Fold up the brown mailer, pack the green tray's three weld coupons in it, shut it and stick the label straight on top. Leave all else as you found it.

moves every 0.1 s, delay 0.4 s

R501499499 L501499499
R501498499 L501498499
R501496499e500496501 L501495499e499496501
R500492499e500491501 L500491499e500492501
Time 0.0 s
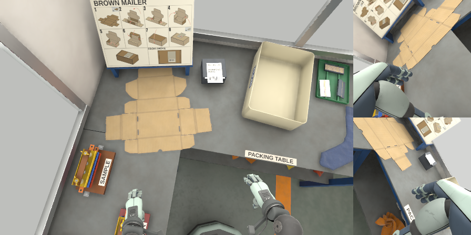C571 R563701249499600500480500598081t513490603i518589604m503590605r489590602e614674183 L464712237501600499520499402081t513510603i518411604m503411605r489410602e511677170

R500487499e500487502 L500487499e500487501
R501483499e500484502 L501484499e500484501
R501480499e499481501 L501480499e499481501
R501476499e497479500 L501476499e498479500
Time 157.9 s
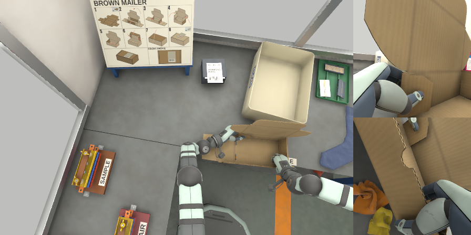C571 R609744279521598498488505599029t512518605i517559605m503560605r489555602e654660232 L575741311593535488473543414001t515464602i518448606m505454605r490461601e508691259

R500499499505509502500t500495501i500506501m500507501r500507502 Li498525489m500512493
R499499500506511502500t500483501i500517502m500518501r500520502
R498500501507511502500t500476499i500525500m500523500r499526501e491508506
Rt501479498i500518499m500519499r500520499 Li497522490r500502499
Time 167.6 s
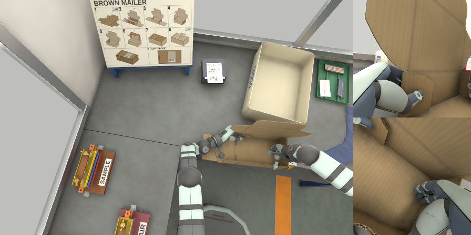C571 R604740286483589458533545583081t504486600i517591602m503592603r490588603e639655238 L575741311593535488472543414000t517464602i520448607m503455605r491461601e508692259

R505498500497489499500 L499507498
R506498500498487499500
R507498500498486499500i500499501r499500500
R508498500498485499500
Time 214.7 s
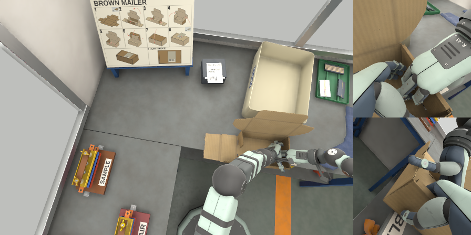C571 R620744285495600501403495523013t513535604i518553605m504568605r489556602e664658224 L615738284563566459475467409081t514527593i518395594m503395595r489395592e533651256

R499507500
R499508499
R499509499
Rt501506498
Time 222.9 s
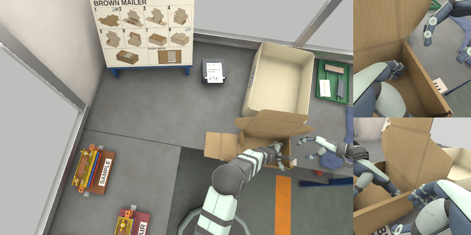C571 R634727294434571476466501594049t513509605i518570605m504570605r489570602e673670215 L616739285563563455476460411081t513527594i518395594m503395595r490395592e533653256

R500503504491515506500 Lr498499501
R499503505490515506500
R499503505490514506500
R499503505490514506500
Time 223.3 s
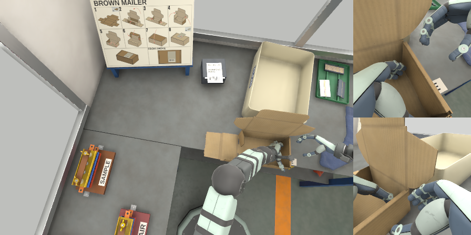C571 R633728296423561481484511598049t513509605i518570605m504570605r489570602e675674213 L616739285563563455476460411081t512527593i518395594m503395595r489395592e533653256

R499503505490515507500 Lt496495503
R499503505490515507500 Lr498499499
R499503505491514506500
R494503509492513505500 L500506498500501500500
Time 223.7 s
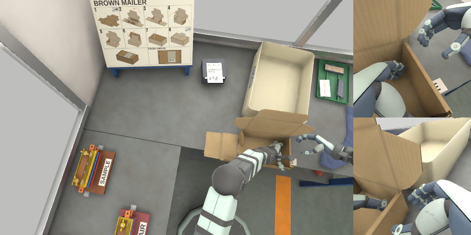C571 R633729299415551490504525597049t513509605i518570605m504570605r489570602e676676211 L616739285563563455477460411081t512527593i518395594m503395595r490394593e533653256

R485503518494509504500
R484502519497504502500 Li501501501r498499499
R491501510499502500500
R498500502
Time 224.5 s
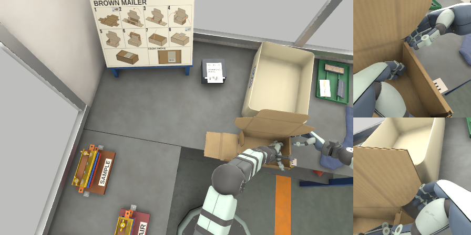C571 R628730307409541505524543587049t513509605i518570605m504570605r489570602e673679215 L616739285563563455476460411081t513526594i518395595m503395595r490395592e533653256

R489500501 Lt495495502
R483501502 Li500502500
R482502502
R486502500
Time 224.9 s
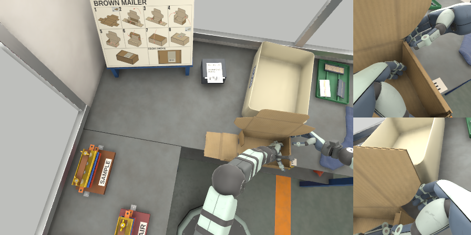C571 R627730307409541504523543587049t513509605i518570605m504570605r489570602e673679215 L616739285563563454476460412081t513526594i518395595m503395595r489394592e533653256

R493501498
R498501497
R500501496 Lr498500500
R499501496 Li501500501
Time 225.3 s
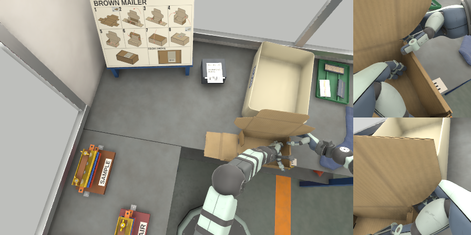C571 R620731308409541504523543587049t513509605i518570605m504570605r489570602e672680216 L616739285563563454476460412081t512527593i518396594m503395595r490394592e533653256

R499501496 Lt496494503
R499502497r500499500 L500506498501501501500
R500503498 L500506498501502503500r498500501
R500504498r500497500 L500506498502503504500
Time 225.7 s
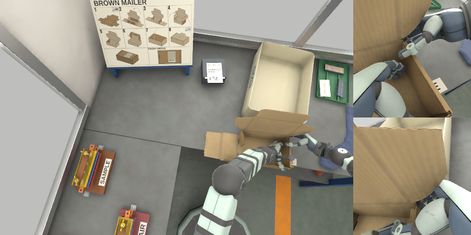C571 R620731307409541505523543587049t513509605i518570605m504570605r489571602e672680215 L616739285563563454476460412081t512527593i517396594m503395595r489394592e533653256

R500505498 L500506498502503505500
R499504499 L500506498501502504500
R499502499r499496500 L500506498
hold
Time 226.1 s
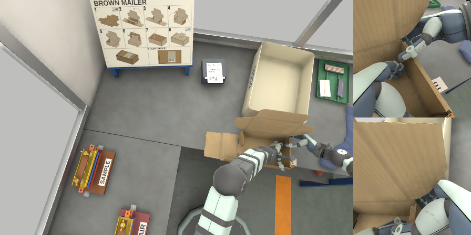C571 R620732306409541505523542588049t513509605i518570605m504570605r490572602e673680215 L616739284559566454475460412081t512527593i518395594m503395595r489395592e534652256

Rr499496499
Rr499495499
hold
Lt497494503i501501500r498499499
R499500498502500500500r500495500
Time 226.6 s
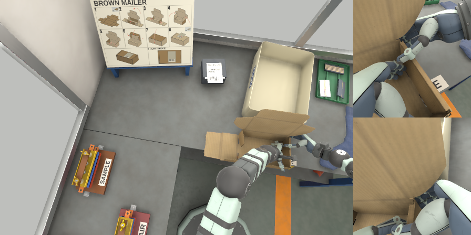C571 R620733306409541505523542588049t513509605i518570605m504570605r490571602e672681215 L616739284556568453475460412081t512527593i518395594m503395595r489395593e536651255

R498498496505500499500 Lt497494504
R497497495505500499500r500494500
R497498496503500500500 Lt497494504
R498499496t499500499
R498499496r500492500e501503496
R498499496e500505499
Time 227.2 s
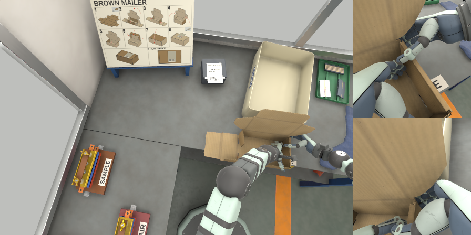C571 R620733305409542507524538589048t513509605i518570605m504570605r489572602e674681213 L616739284556568453475460412081t512527593i518395594m503395595r490395592e536651255

Rr500491500e499502501 Lt497494503
Rr500490500
Rt500500501r500489499 Li501500501
Lt497494503
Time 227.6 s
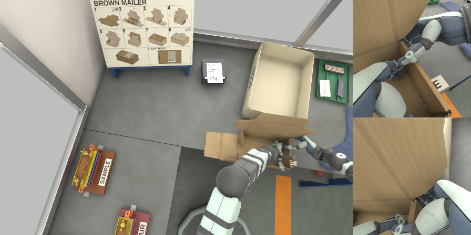C571 R620733305409541508524536590048t513509604i518570605m504570605r489573602e675683212 L616739284556568453475460412081t512526594i518396594m503395595r490395592e536651255

Rr501488499
hold
hold
Rr500488499
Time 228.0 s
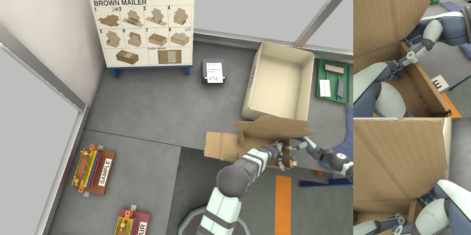C571 R620733304409541508524536590049t512509604i518570605m504570605r489573602e675682212 L616739284556568453475460412081t513526594i518395594m503395595r490395592e536651255

R498500498 Lr497498500
R498502498r500488498
R498504498
R499505498t500501499 Lr497498499
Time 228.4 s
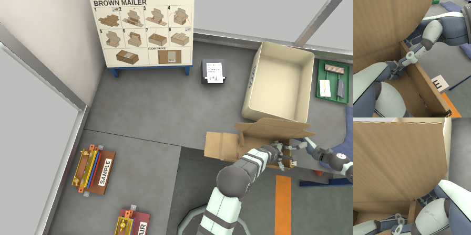C571 R620733304409541508524536590049t513509605i518570605m504570605r490572602e675682212 L616739284556568453475460412081t512526594i518395595m503395595r490395592e536651255

R499506497i500499500r500493499 Li501501500
R499507497t499506500i500497500m500498500r500498500
R499508497t498509500i500495500m500497500r500499500
R499509497t497507500i500497500r499499500 Lr497498498
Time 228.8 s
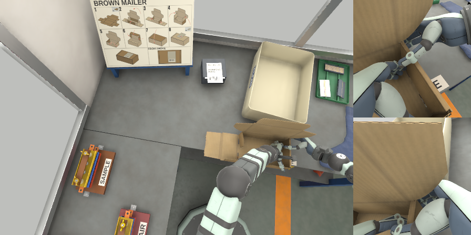C571 R620733305409541508524536590049t514508605i518570605m504570605r489570602e674683212 L616739284556568453475460412081t513526594i518395595m503395595r490395593e536651255

R500509497t496504500i501500500m500499500r499499500
Rt496502500i500502500m500501500r499499500 Lt498494503r497499499
R500508498t495503500i500499500m500499500r499499500 Lr497500500
Rt495503500i500499500r499500500
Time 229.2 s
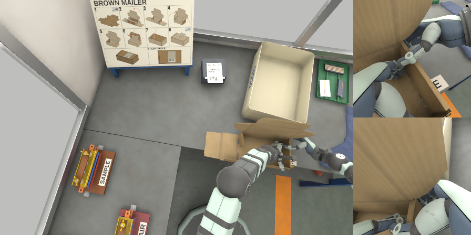C571 R620734304409541508523536590044t517510604i518566605m504568605r490571602e674683212 L616739284556568453475460412081t513526594i518395594m503395595r490394592e536651255

Rt494503500
hold
Rt494503500
Lr498500500
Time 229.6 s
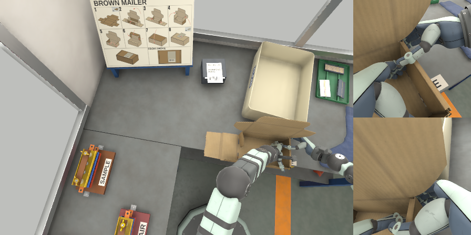C571 R620735304409541507523536590046t518509604i518566605m504569605r490573602e674684212 L616739284556568453475460412081t513527593i518395594m503395595r489394591e536651255

Rt494503500r500499501
Lr498501501
Rt494503500 L500506500t497493504
R500507497r499500500
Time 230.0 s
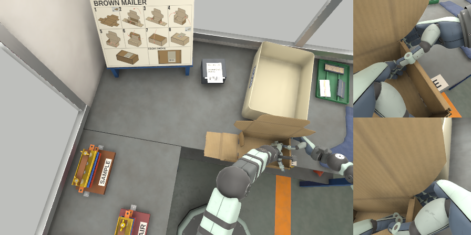C571 R620735304409541507524536590046t519509605i518566605m504569605r490574602e674684212 L616739284556568453475460412081t513527593i518396594m503395595r489394592e536651255

R500509497 L500506501i501500500
R500511497
R500512497
R500512497i500501500m499498500 Li501499500
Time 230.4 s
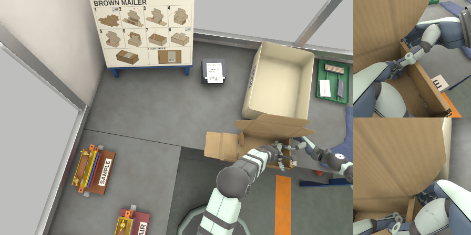C571 R620735304409541507524536590047t519508605i518566605m504569605r490574602e674683212 L616739284556568453475460412081t513527593i518396595m503395595r489394592e536652255

hold
Lr498499500
Lr498498499
hold
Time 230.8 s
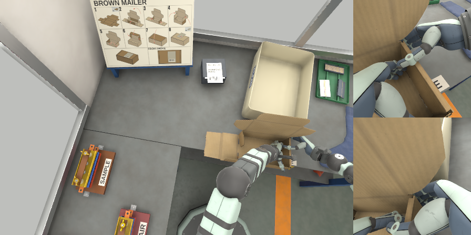C571 R620736304409541507523536590048t522507604i518566605m504569605r489575602e674684213 L616739285556568453475460412081t513526594i518396594m503395595r489395593e536652255

Lt496494503
Li500500499
hold
Lr498497499
R500511497
R500513497 Li500500501
R500514497 Lr498497498
hold
Rt488507500i500499500
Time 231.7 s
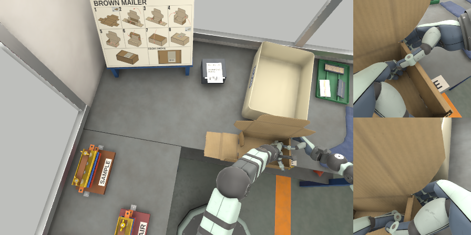C571 R620736304409541507523536590049t523507604i518567605m504569605r489575602e673684213 L616739285556568453475460412081t513526594i518395594m503395595r489395593e536652255

Rt488509501i500498500m500498500
R499510497
R499507497
R499504498 Lt497494503i500501500r499498499
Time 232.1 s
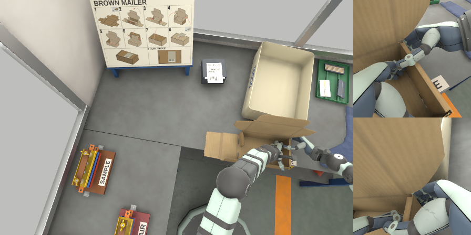C571 R620737304409541507523537590050t526505604i518566605m504569605r489575602e673684213 L616739285556568453475460412081t512526594i518395594m503395595r489394592e536652255

R499501498t488508500
R499498499r501500500
R499496499 L500506499
R499495499t493504500 Li500499500r498499499
R500493500t495502500i500501500
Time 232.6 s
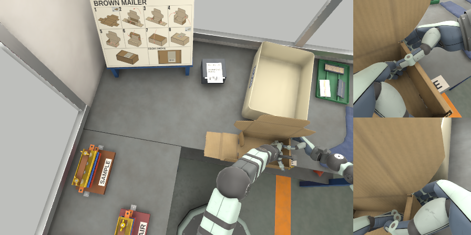C571 R620736304409541507524537590047t522508605i518565605m504570606r489575602e674684213 L616739285556568453475460412081t512527594i518396594m503395595r489394592e536652255

R500493500
R500495500t498500500
Rt499498500i500503500m500499499r500494500
Rt500497500i500504500m500500499
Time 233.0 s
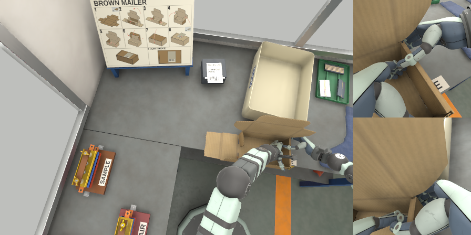C571 R620734304409541507524537590044t515511605i518565605m504570606r490576602e674682212 L616739285556568453475460412081t512527593i517395594m503395595r490394592e536652255

hold
R500499500t500497500i500503500m500502500r500497500 Li501501500
R501496501t500494500i500506500m500505500r500501500 Lt497493504r498499500
R511494500501499498500t500494500m500506500r500502500
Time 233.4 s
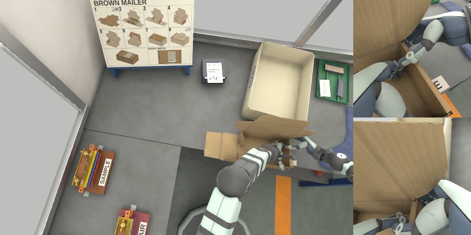C571 R620732304409541507524537590045t513511605i518567605m504570605r490574602e674682212 L616739285556568453475460412081t512527593i517395594m503395595r489394592e536652255

R528493496502496495500m500504500
R534492487503494493500r500502500 Lt497493504
R528491477504493492500 Lr498499500
R517491476505491490500 Li501500500
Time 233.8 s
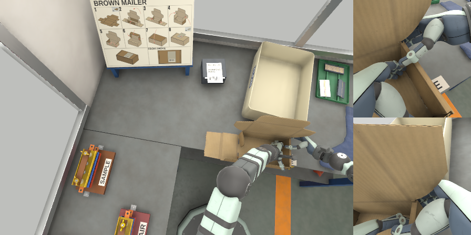C571 R620731305409541507523536590054t513506605i518573605m504573605r490574602e675681212 L616739285556568453475460412081t513527593i517396594m503395595r490394592e536652255

R507493484505490488500
R501494491506489487500e502493500
R498495493506488487500
R499494493506488487500
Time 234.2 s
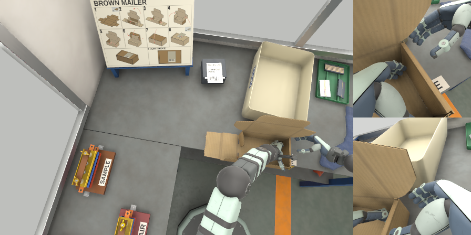C571 R634728297415553500517527595059t513503605i518575605m504576605r490576602e680675205 L616739285556568453475460412081t513526594i517396594m503395595r490394592e536652255

R499494492506489487500
R499495492506489487500
R498494492506488487500
R498494492506488487500 Lt496493504
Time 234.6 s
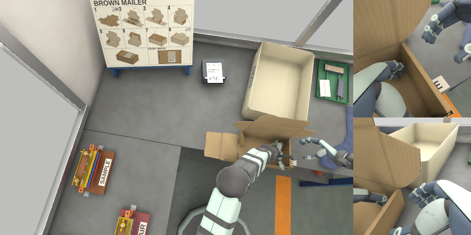C571 R634726293428569493505516599059t513503605i518575605m504576605r490576602e680671204 L616739285556568453475460412081t513526594i518396594m503395595r490394592e536652255

R498494491506489487500 Lr498500500
R498496493505492490500
R499498497502496495500
hold
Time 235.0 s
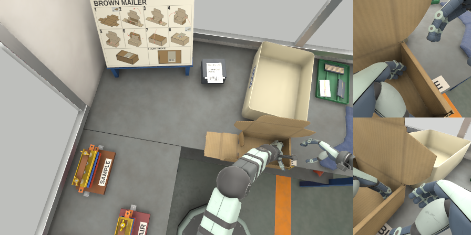C571 R635724289442581489492508599059t513503605i518575605m504576605r490576602e680666204 L616739285556568453475460412081t513526594i518396594m503395595r490394592e536652255

hold
R499500500500500500500 Li501499501
L500504499499500500500t496497502i501495498m500497498r497496496
L499500500497501500500t496497501i501495496r497495496
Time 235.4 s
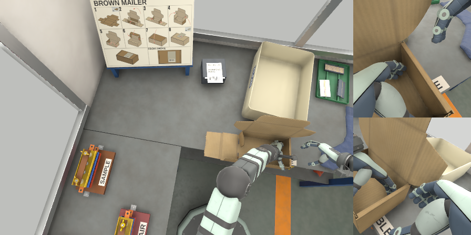C571 R635723287453588488484504599059t513503605i518575605m504576605r490576602e681664203 L616739285556568453475460412081t513526594i518396594m503395595r490394592e536652255

L497495500497500500500t496498501i501496496m500497498r497495496
L495489500498500500500t498499500r498496497
R495498499502497497500 L486481497501497499500t499501499i500500499r500499499
R489497499504493492500 L473475492506490497500t502504497i499501501r502501501
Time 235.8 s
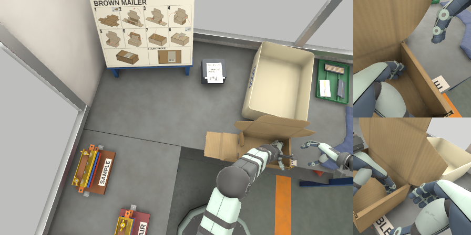C571 R634723287453588488484504599059t513503605i518575605m504576605r490576602e681665203 L616739285556568452475459413081t512526594i518393593m503393594r490393591e536652255

R484497500506490488500 L466471490508487497500t503498502i499505504m500504503r502504503
R482497501506489487500 L468470492506489498500t503493505i500508506m500507505r502507506
R483498502506489487500 L470473495505491499500t502490506i500510507m500510507r501509507
R484499502506489487500 L469478495505492499500i500511507m500511507r500510508
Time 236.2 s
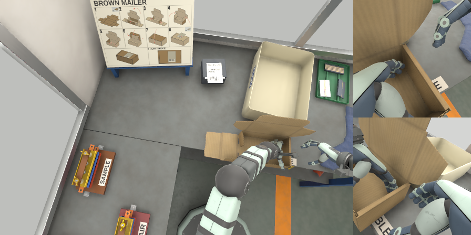C571 R634723288456589489481503598059t513503605i518575605m504576605r490576602e680663204 L612734285558567454478458412081t509526593i518391590m503391593r488389588e530643254

R479500504506489487500 L465485494505492500500i500511507m500511507r500511507
R468501507506490487500 L462493493505492500500t500497502i500511506m500511505r500511506
R461503510506491488500e477497529 L459499493504491499500t500497502i500511504m500511503r500511504
R460507512505491489500 L458501493504491499500t500495503i500511502m500511501r500511502
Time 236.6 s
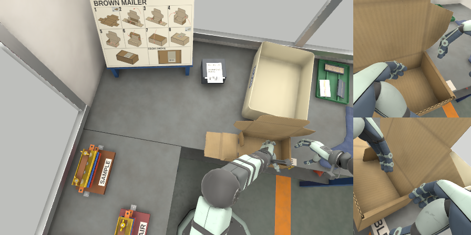C571 R628723289476597491465500594059t513503605i518575605m504576605r490576602e677660209 L598722283566569471492468406081t513520598i518400597m503400599r490397594e519629249

R470516509503493492500 L460501493505492499500t500494503i500508501m500510500r500510501
R483527505 L461501493505492500500t500493503i500507501m500510501r500510500
R494537501 L461501492505492500500t500491502i500508500m500510500r500510500
R499544499 L461501492505492500500t500490501i500510500m500510500r500511500
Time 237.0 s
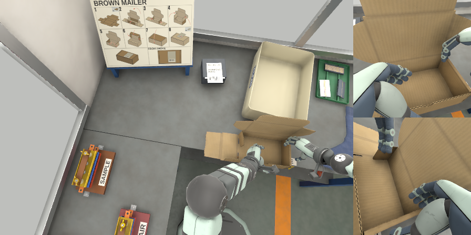C571 R614724293495600498452499588059t513503605i518575605m504576605r490576602e668657220 L582719280570570485504475403081t513515601i518414604m504414605r490411602e509624246

R500540499 L462502493505492499500t500492500i500511500m500511500r500511500
R500530499501500500500 L461504492504491499500t500492500i500511500m500511500r500511500
R499517499e499514502 L464510490503494499500t500491500i500511500m500505500r500510500
L471517488502498497500t500490500i500505500m500505500r500505500
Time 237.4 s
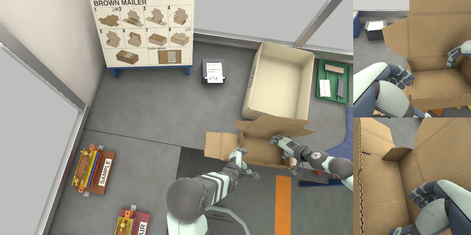C571 R608737295500600499448501585059t513503605i518575605m504576605r490576602e663664225 L565720278571570499516482403067t513505604i518425605m504427605r490424602e497623244

R499508496i500502500 L477525488501501496500t500489500i500504500r500504500
R496508494m500502501 L479529488501503496500t500489500
R494508490499501500500i500502500 L484524490501502497500t500496500i500504500m500502500r500501500
R492508488t503500500i500503500 L492511494t501486497i500509498m500505499
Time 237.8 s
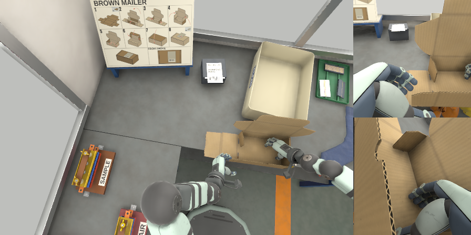C571 R608746295500600501448499585059t512503604i518574605m503575605r490576602e663668226 L548724274573568510526487404042t513493605i518439605m504438605r490438602e479632244

R494508489 Lt500499500i500499500m499500500
Rt505501501m501501501 L502499499500501500500t500497500i500499500m499500500
R500508495498500500500t506501501i500499500 Lt499503501i500495501m500498500
hold
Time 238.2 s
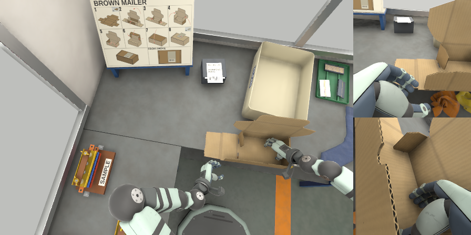C571 R606746294500600502449498586061t509502604i518576605m503576605r490576602e663668226 L542733270576564510523487404030t513484604i518442605m504441605r490440602e462651241

Rt507501501
Rm501500501 L507503501499497501500
R500508497t508502500 L521508504498491503500e544493531
R501507498t504503500i500498500m501499500 L529510505498489504500e561487536
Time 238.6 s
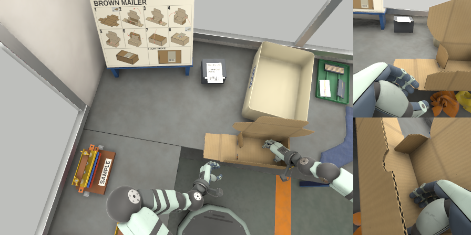C571 R605746293500600502449499586062t509502604i517576605m503577605r490576602e663668226 L542732270576564509523487403027t513481604i518441605m503441605r490440602e462651241

Rt502508500i500495500m500498500 L526508504499491503500e560487526
Rt500510500m500498500 L519506503499492502500e557486517
R500507496t499508500i500497500 L516506503499493501500e562488513
Rt500506501m500499501 L512505506499496501500e540496508
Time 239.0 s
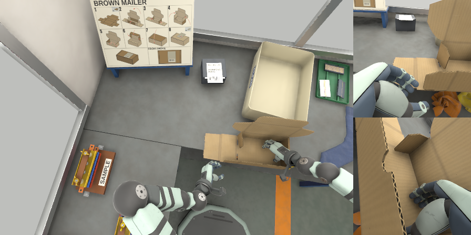C571 R605746293500600502449499586062t513502605i517576605m503576605r490576602e662668227 L547735271573567513531485406028t513481604i518440605m503441605r490440602e477648251

Rt500503501i500499501 L506503511501503500500e495505501
L500501515502508500500e470507496
Rt500501500i500501500 L497499518503510499500
L501499519503512498500
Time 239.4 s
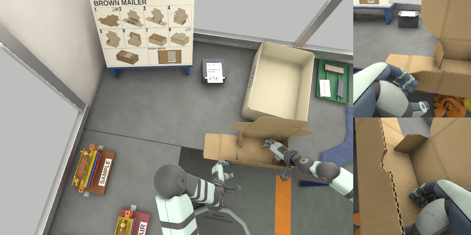C571 R605746293500600501449499586059t513504604i517574605m503575605r490576602e662668227 L556738273570569520540485410028t513481604i518440605m503441605r490440602e499644257

L505499518504514498500
Rt500501500 L510500512504516498500
L514500506504516497500i501497500
Rt500501500 L518501502504514496500
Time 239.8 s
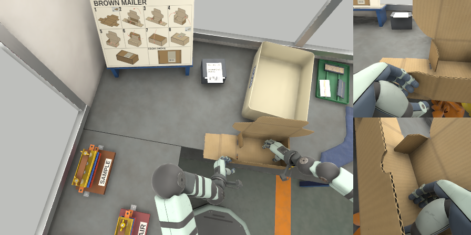C571 R604746293500600501449499586058t512504605i517573605m503575605r490576602e662668227 L557738280573568512527488404027t513481604i517442605m503441605r490440602e488648255

Ri500502500m500501500 L521501498503512495500i501498500
L523501495501508493500i500500501
L524502493500504492500t500497500m500502500r500502500
L525502492499502490500t500495500i500499500m500504500r500505500
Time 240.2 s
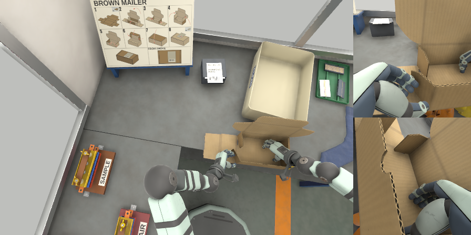C571 R604746294500600501449499586058t512503604i517573605m503575605r490576602e662668227 L562738283576565501507493400028t513481604i518440605m503441605r490440602e486652256

L522502494499501490500
L513501498t500496500m500499500r500505500
L504500501t500496500r500505500
L500500502r500505500
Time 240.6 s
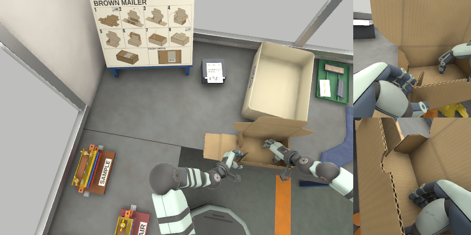C571 R604746293500600501449499586058t512504604i517574605m503575605r490576602e662668227 L572739281582556493496494400027t513480604i518438606m503442605r490441602e490660259

Lt500496500r500499500
L500500501t501492497i500506499m500503499
Lt502478491i499514497m500507498
Lt504467483i499520494m500510497r500503499
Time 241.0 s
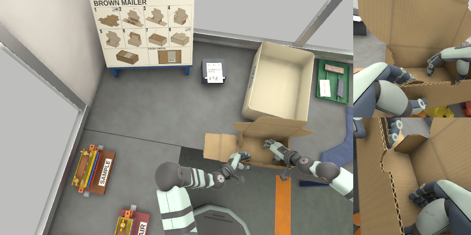C571 R605746293500600501449499586058t512504604i517574605m503575605r490576602e662668227 L577739281586550493495494400023t513475604i518438605m503442605r490447603e491663260

Lm500509497r500505498
Rt500499500 Lt504476487i500514495m500510497r500506498
L498499502t503484492i500509497m500507498r500504499
L495500504t501496498i500502499m500501499r501500500
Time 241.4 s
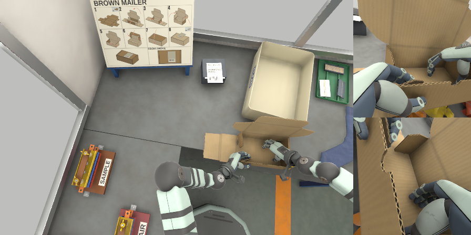C571 R604746294500600501449499586058t512505604i517575605m503576605r490576602e662668227 L577739280586550492495494400005t513464601i517447603m503446604r490445602e491663260

L489500505t500500499i500499500m500499500r500498500
L478498505500499501500i500498500m500498500
L471496504500500502500t500499499m500497500r500498500
L469495503500500503500t500499499i500498500r500498500
